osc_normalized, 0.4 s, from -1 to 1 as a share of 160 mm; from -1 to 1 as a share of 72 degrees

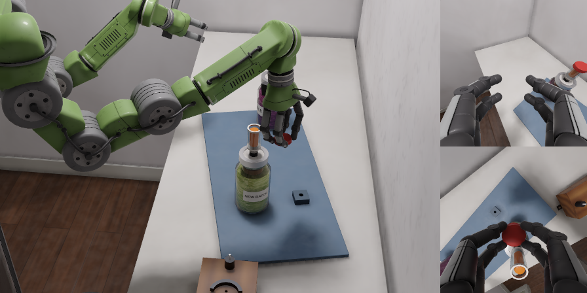R 632 -248 273, 5 -11 -99, -88 -47 1, 21, tips 19 -18 146, 18 19 146, -18 20 146, -18 -19 146. L 606 270 323, 71 41 -57, 50 -87 0, 40, tips 18 28 147, 18 -28 147, -18 -29 147, -18 28 147. Base. Camera 32 -1253 1143, 31 73 -61, 92 -40 0

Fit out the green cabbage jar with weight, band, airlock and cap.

[-0.198, 0.325, 0.224, -0.031, -0.024, -0.107, 0.90, 0.000, 0.000, 0.000, 0.000, 0.000, 0.000, 0.000, 0.000, 0.000, 0.000, 0.000, 0.000, 0.000, 0.000, 0.000, 0.000, 0.000, 0.000, 0.37, 0.000, 0.000, 0.000, 0.000, 0.000, 0.000, 0.000, 0.000, 0.000, 0.000, 0.000, 0.000, 0.000, 0.000, 0.000]
